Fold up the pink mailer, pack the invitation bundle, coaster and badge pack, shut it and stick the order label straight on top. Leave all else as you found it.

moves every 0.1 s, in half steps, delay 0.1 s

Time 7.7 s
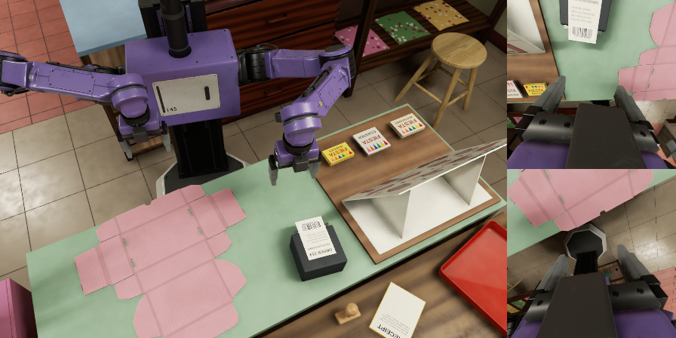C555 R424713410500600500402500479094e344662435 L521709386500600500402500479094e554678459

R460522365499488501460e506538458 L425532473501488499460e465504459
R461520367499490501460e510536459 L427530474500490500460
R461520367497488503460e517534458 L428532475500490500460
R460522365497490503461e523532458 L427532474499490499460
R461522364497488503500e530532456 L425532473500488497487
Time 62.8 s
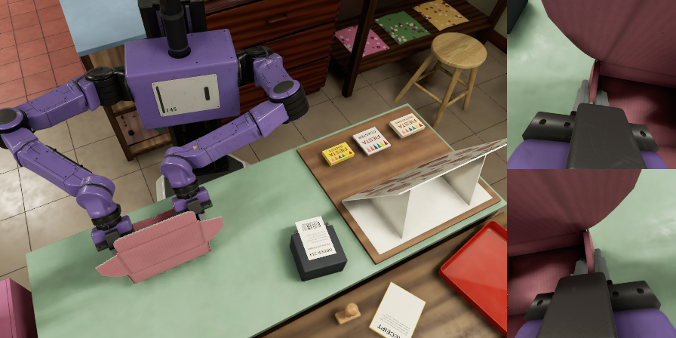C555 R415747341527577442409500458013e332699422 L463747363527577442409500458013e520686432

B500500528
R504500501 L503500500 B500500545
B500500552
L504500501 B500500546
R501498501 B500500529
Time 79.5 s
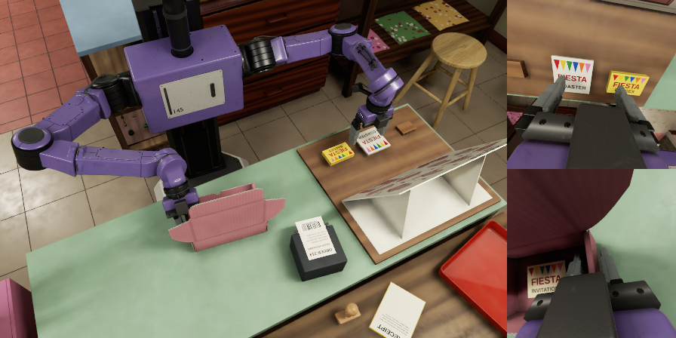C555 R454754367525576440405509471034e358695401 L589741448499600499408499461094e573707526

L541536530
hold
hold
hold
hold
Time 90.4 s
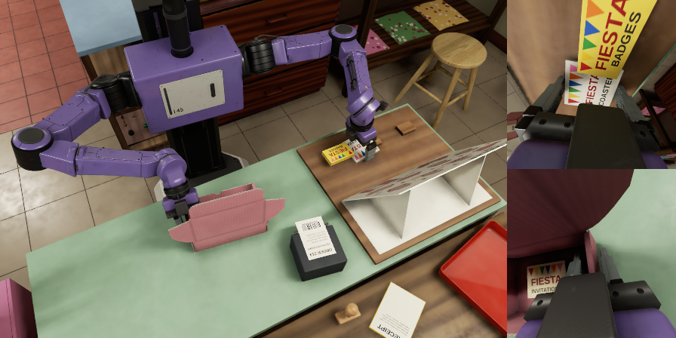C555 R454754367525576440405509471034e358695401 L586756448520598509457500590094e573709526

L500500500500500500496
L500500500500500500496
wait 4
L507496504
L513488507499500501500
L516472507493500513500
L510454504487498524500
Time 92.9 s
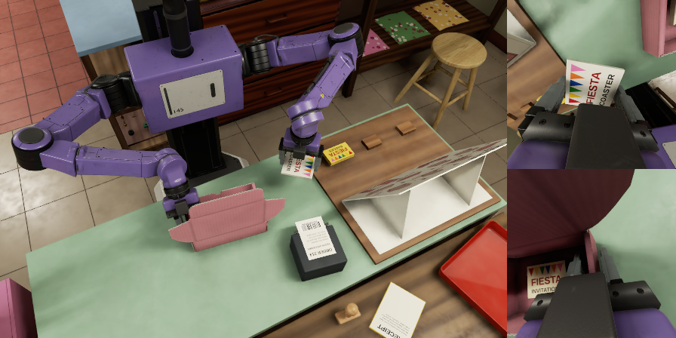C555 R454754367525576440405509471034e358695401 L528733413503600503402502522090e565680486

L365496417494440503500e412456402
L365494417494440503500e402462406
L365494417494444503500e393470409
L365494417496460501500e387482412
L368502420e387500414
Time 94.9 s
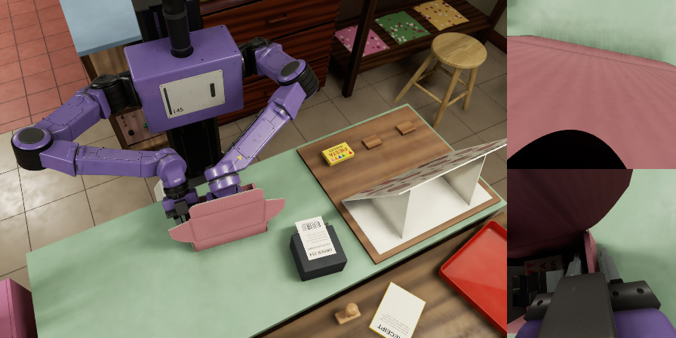C555 R454754367525576440405509471034e358695401 L478756382500600500404500471094e527682447

L504396501e498458521
L524362510e512444535
L551368523500504500500e535450547
L594414539500520500500e572470558
L628462550500540500496e603496570
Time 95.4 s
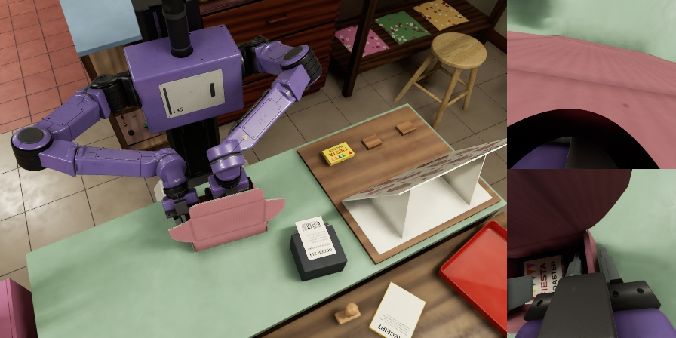C555 R454754367525576440405509471034e358695401 L483736384500600499404500472094e529674452

L652496560501560501500e623522579
L659508568501572501496e624538586
L654512579501580499496e618548597
L648512590501582499496e610554608
L642514601501584499496e598558617
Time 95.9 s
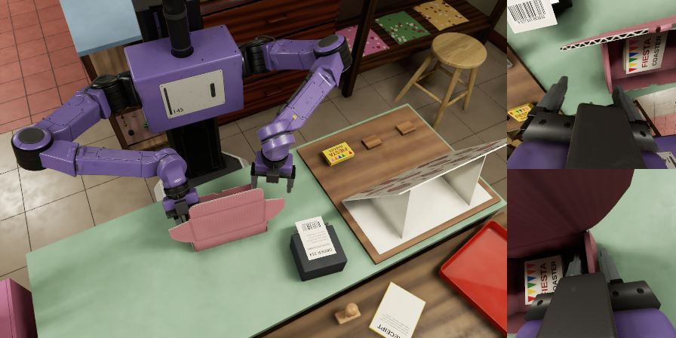C555 R454754367525576441405509471034e358695401 L513734397499600499401499516084e553677468

L639512607501584499496e585562624
L636514610501584499496e573566631
L635512611501582499496e557568635
L635514611501582499497e542568633
L635516611501580499500e527570630
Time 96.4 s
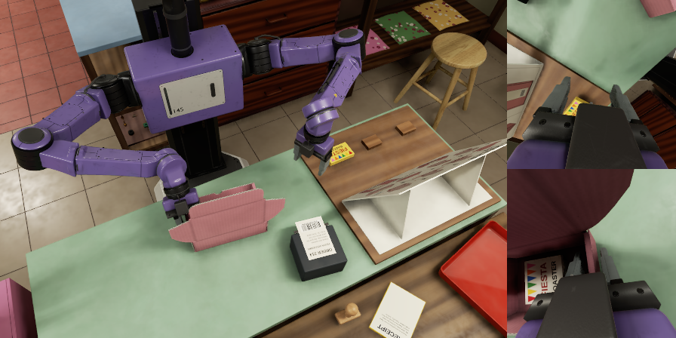C555 R454754367525576441405509471034e358695401 L541736418499600499427500568075e571690494

L631528610501564499500
L622542601501546499500
L589546576
L552542544501512499500
hold
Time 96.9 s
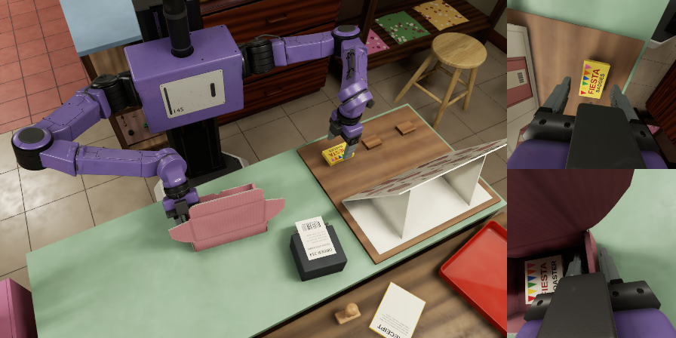C555 R454754367525576440405509471034e358695401 L565742438499600499457500590075e574704519

L506514506
hold
hold
hold
hold
L494514500
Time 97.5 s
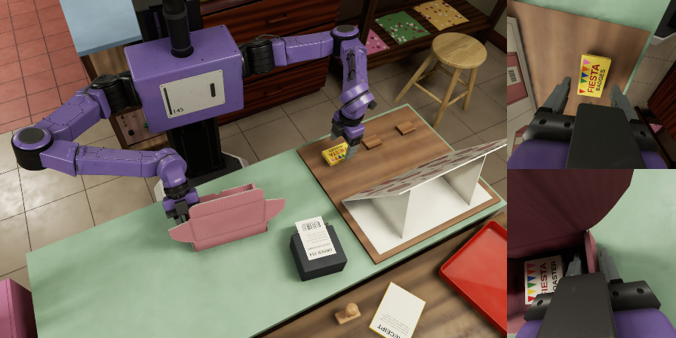C555 R454754367525576440405509471034e358695401 L567745439500600500458500591075e574705521

L490528499
L490540499501498499500
L494544500
L497534500
L500522500500500500497
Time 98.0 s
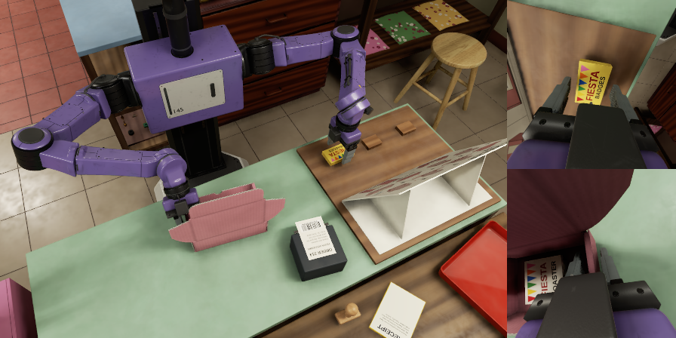C555 R454754367525576440405509471034e358695401 L566751439500600500457500590075e574706521

L500510500
L500506500500500500497
hold
L500502500500500500497
hold
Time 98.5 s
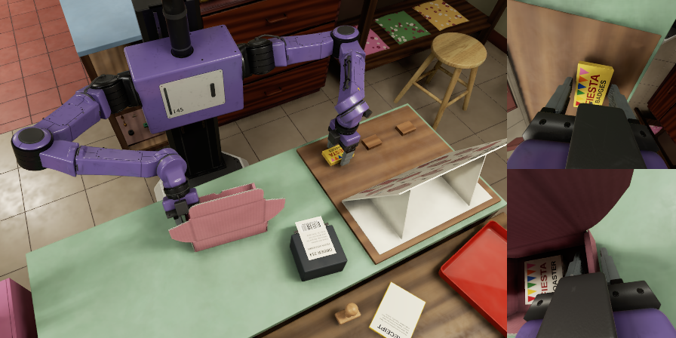C555 R454754367525576440405509471034e358695401 L566754439500600500457500590066e574707522

L500500500500500500497
hold
L500500500500500500497
hold
L500500500500500500497
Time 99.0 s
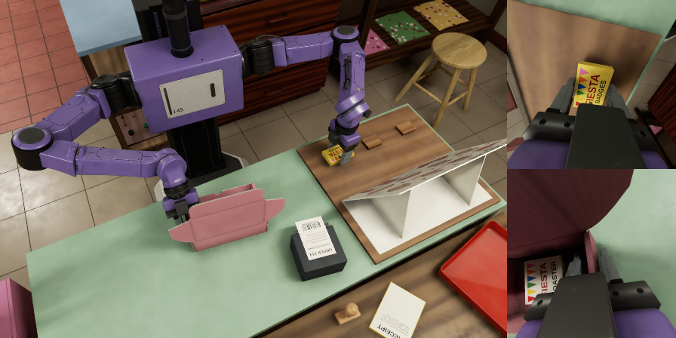C555 R454754367525576440405509471034e358695401 L566754439500600500457500590060e574707522

hold
L500498500500500500497
hold
L500498500500500500497
hold
L500500500500500500497
L500500500500500500497
L500500500500500500497
hold
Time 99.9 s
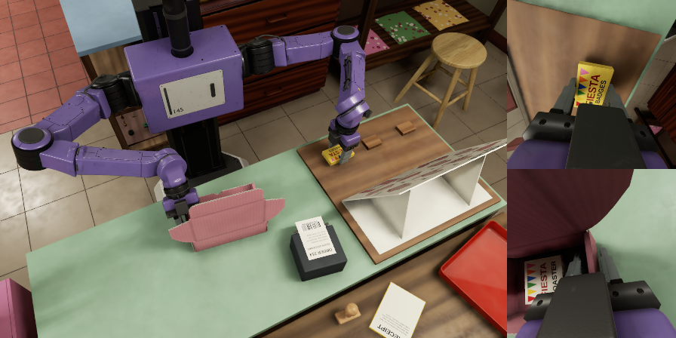C555 R454754367525576440405509471034e358695401 L566754439500600501457500590053e574707522

L499500501500500500497
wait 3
L500482500
L493464496
L459444473499502499500
L418436446500504500500
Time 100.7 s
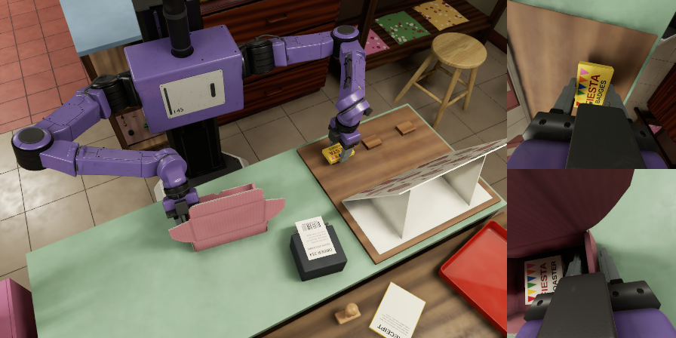C555 R454754367525576440405509471034e358695401 L565750439500600500457500590053e574706521

L386434427500506500500
L373434417500508500500e494438388
L368444414500508500500e484438381
L363456413499508501500e473442375
L362470411499508501500e461446372
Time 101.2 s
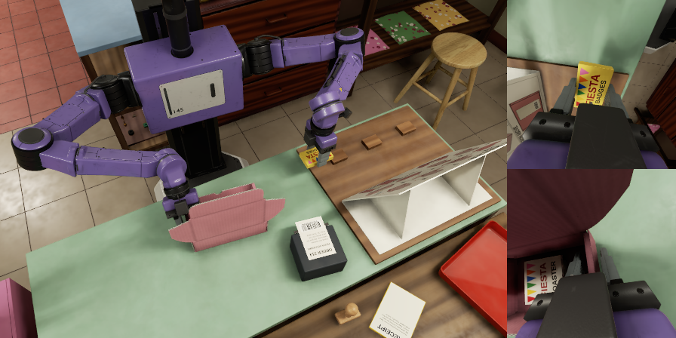C555 R454754367525576440405509471034e358695401 L542738424501600500461500592053e573695503

L358482410499508501500e449450371
L358488410499510501500e437458371
L356490409499510501500e426466371
L359490409499510501500e416476375
L358490407499508501500
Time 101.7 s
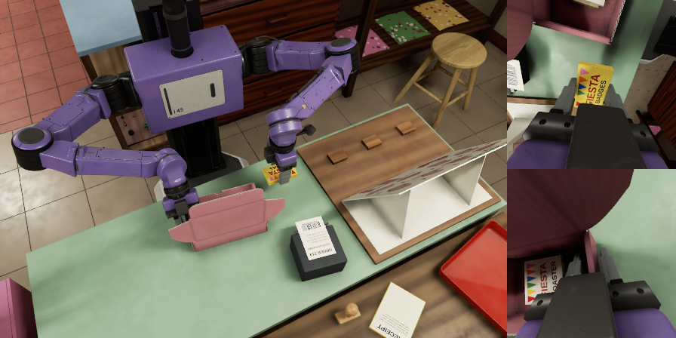C555 R454754367525576440405509471034e358695401 L513734405501600501467500594053e562685476

L358492407499506501500
L359494409499504501500e382488397
L369514413e386510407
L387544423
L425590444
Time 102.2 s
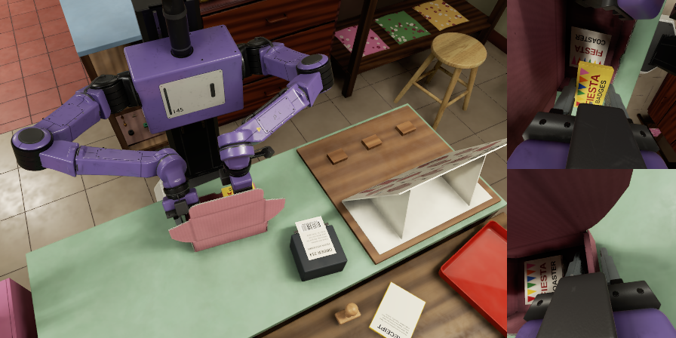C555 R454754367525576440405509471034e358695401 L485734387501600501471499596053e540681453

L462622467e475564463
L490614487e502560479
L501582496
L501542499
hold
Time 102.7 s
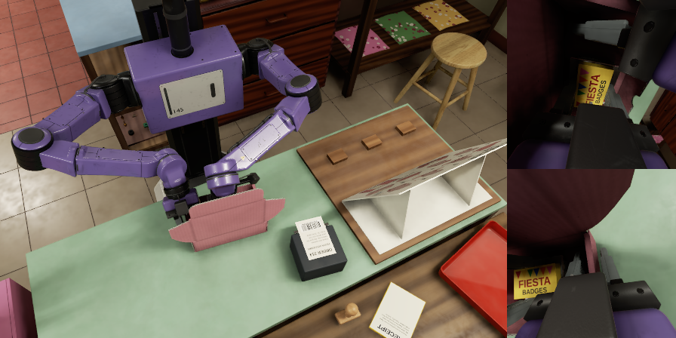C555 R454754366525576440405509471034e358695401 L478753382500600501471499596053e532692445

L500504500
hold
hold
R494476506 L501502501500500500513
R490452513501500501500 L501494501
R490442513510494507500 L503454500
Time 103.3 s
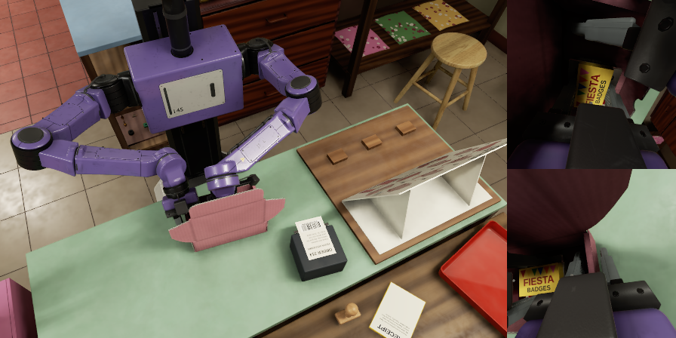C555 R454753367525576441405509471034e358694401 L477754382500600500471500596066e532693445

R494446511517488514500 L503406500e493454513
R496452507525482520500 L511372503499500501500e497442520
R499456507528480523500 L524366507499502504497e508446526
R499456507530480521500 L556378515499500510500
R500456506530480521500 L583392522497500517497
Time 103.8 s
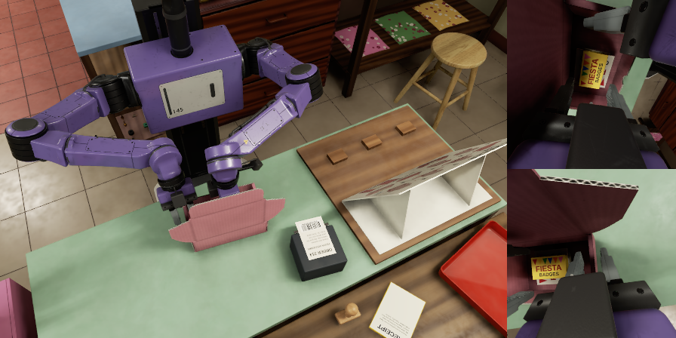C555 R452742369521586454407503463034e357688403 L480734382499600499471500596063e532685448

R497456506530480521500 L604404529496500521500
R493458504528480523500 L612410530494500525497e587492571
R487460504528478523500 L614414530494500525500e580500570
R482462501528480523500 L613420521494500525497e565506560
R477464500530480521500 L603440482496500518500e525506523
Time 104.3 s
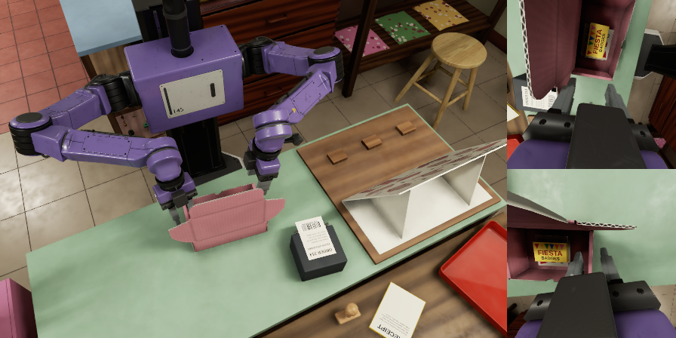C555 R451733370512596476414498449034e362683403 L501714387483598496471499596054e547680460

R473464498528474520500 L587462443497500514497e486508480
R472450497518448510500e501502499 L560484427e464508457
R470432496510420499500e479514501 L534498435500500503497
R472418497502398487500e466522503 L513502462
R475410497500388483500e470522501 L504502484499500499497
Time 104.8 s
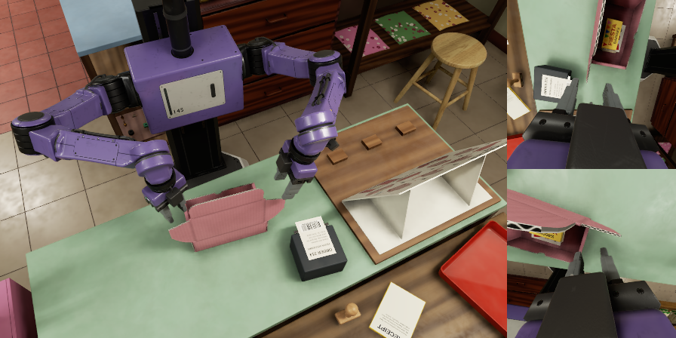C555 R445723369509599493436500423034e364682403 L516708377474597495471498596048e547682459

R483416483499384482500e490520496 L501500496
R492428463497386483500e516518487 L501500499500500500497
R505454439497396483500e543518478 L500502497
R515480427497412486500e558520474 L499500499500500500497
R517498435499442490500e558516476 L499500499
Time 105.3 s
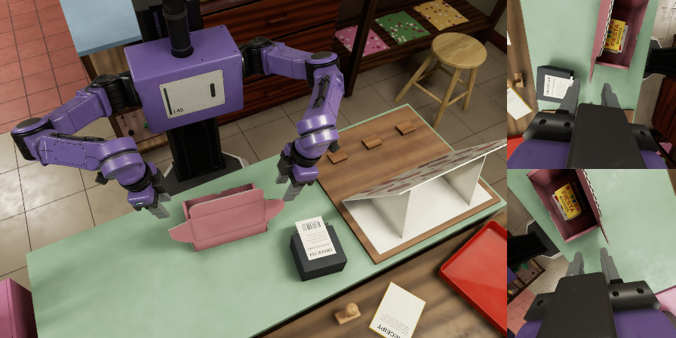C555 R443708363523597505510503401034e363686402 L516708376475597494471498596039e545682457

R514504452 L500500500500500500497
R509502475
hold
hold
R501500499
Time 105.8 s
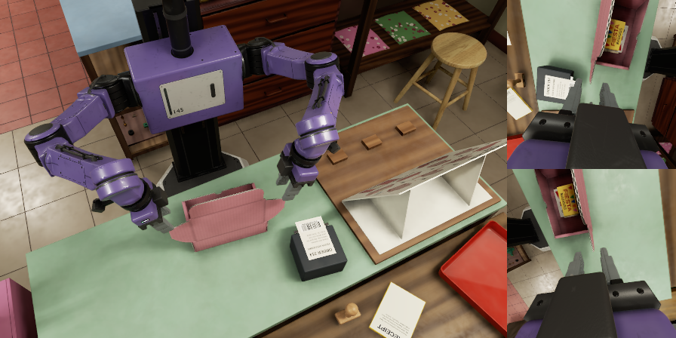C555 R445708355525596509529502404034e371688398 L516708376475597494471498596036e545682457

hold
L500500500500500500497
R504522501 L493520499
R511560506 L480558497
R516582507 L475580497
R516576507 L477576497
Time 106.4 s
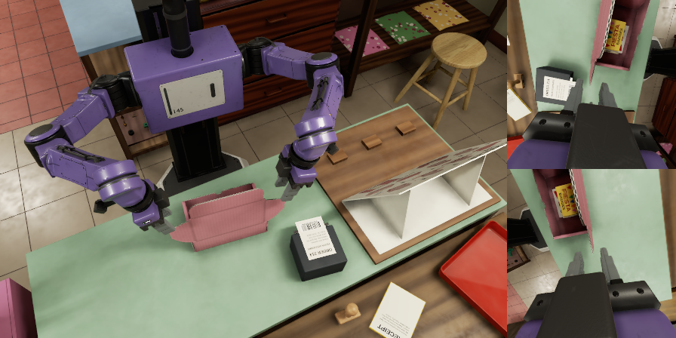C555 R446711355525597509529501404034e371689398 L515711376475597494471498596033e546683457

R510548504500500500466e496526493 L486548497500498500467
R504522504e500518494 L493524501
hold
hold
R500502503500514500500 L496506504500486500500
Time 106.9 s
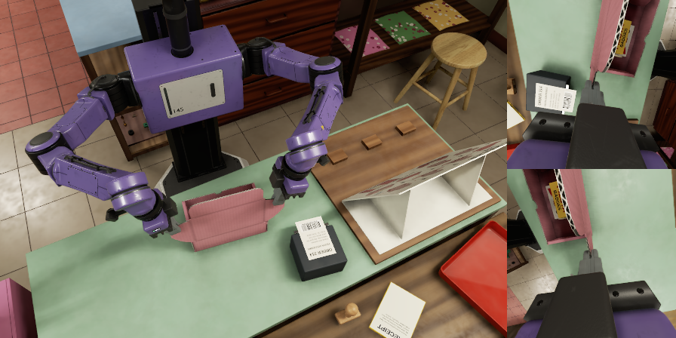C555 R448721356524597509529501404002e369695397 L512720376475597494470499595002e548687457

R500502511501540501500 L493506510500460500500e520496520
R501502521501572501500 L487506518501430499500e528486537
R503502531501600501500 L479506524503402500500e525472543
R507502535501618501500 L472506525503384500500e515456544
R514502540499628501500 L463506525500372500500e498442538
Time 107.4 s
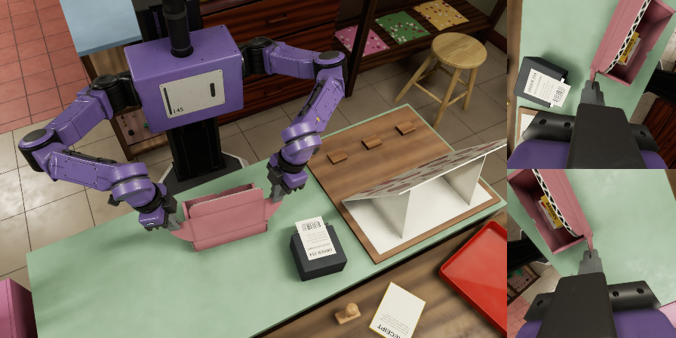C555 R448721359526597500496501400002e364693399 L511720378479597485441500581002e552684463

R520504540497630500500 L457508522497370500500e481432530
R524504538494630497500 L456508518494370500500e462426518
R527506533492624494500 L456510512490376501500e448426510
R531508526487618490500 L459512504484382501500e436428501
R524516519475594483500 L467520501469406500500e448438510
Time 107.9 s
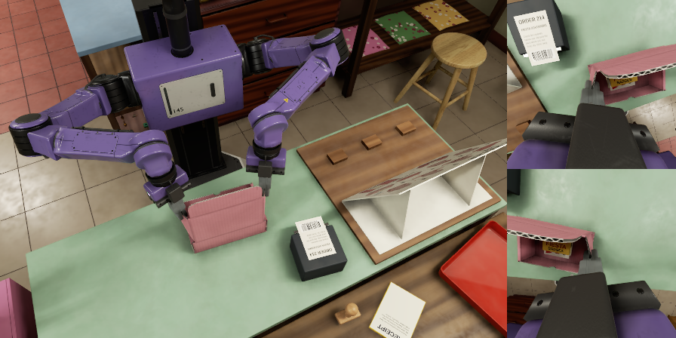C555 R451721367516596476418499443002e363683403 L503721383500596471400501503002e549671469

R513526513453558476500 L480530503449442494500e474452528
R503540509434526473500 L490544504431474484500e494466540
R499550504424508474500 L499554504422492478500e496476530
R501554499422502475500e482530493 L503560500422498478500e486484506
R503554494428500478500e502534482 L504562496428500478500e475496477
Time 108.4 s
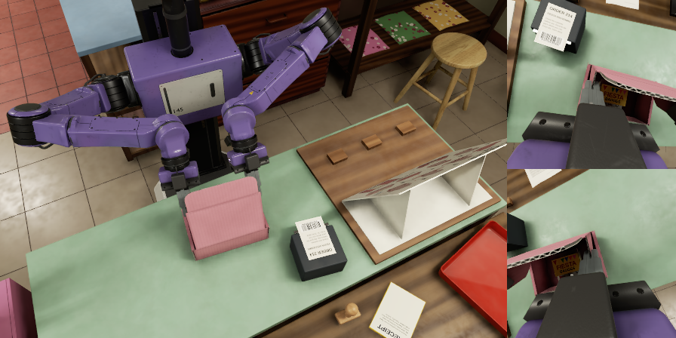C555 R454727370515578439402504480002e362678406 L499726384522577441408497462002e543661474

R503542494444500483500 L503550494445500484500
R501526496466500488500 L500534497468500493500
L500518497
hold
hold
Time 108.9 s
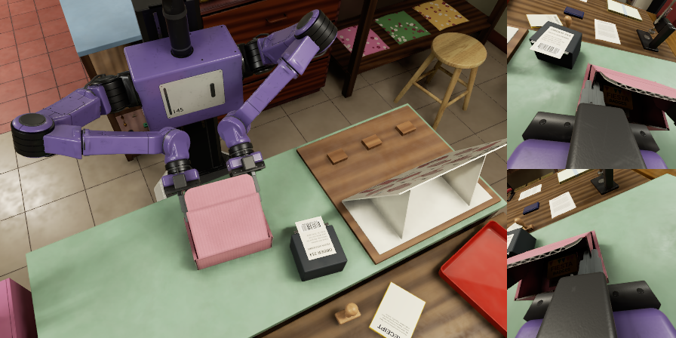C555 R454735369523549416403507478002e362684403 L499734383528548417407493464002e539660470

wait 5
R499498499
hold
hold
L500500500500500500500
hold
hold
hold
L500500500500500500500
hold
hold
hold
L500500500500500500510
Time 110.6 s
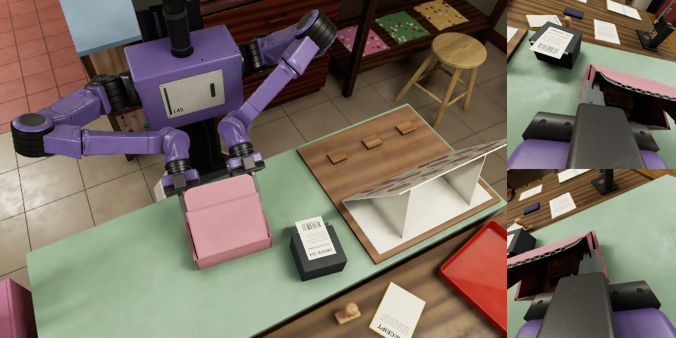C555 R454735369523549416403507477002e362684403 L499734383528548417407493465002e539660470

hold
hold
hold
hold
L504492518500498503500
L510478547
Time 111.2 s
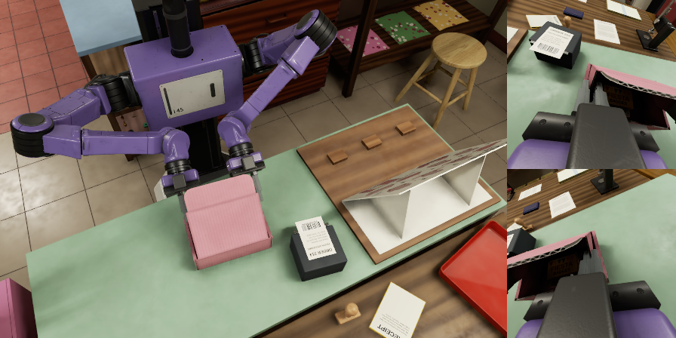C555 R454735369523549416403508478002e362684403 L499734383528548417407493465012e539660470

L526460564507500504500
R501498501 L543446561517502503500
L541430547527502504500e550490602
L514412531534504506512e528486585
L480400520538506507500e500480554
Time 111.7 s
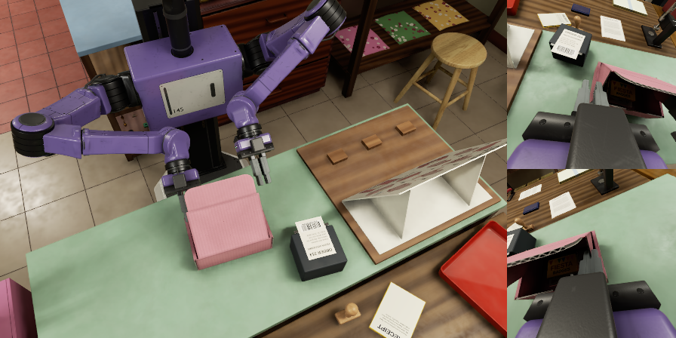C555 R454735369523549416403507478002e362684403 L505725394527556422407494464014e546657485

L450398512542506509500e476472521
L426420499542506509500e453470481
L404452485542506509500e434474444
L390482471534506509500
L383498464523504506500
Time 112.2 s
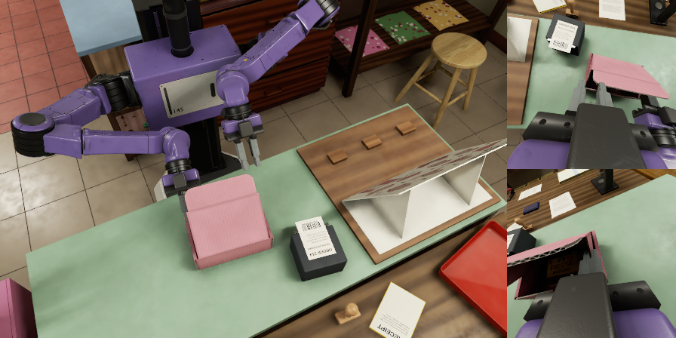C555 R454735369523549416403507478002e362684403 L493708394521578440406500467024e541652488

L405506464
L439512467
L473516473
L496516479
L501520490e506510486
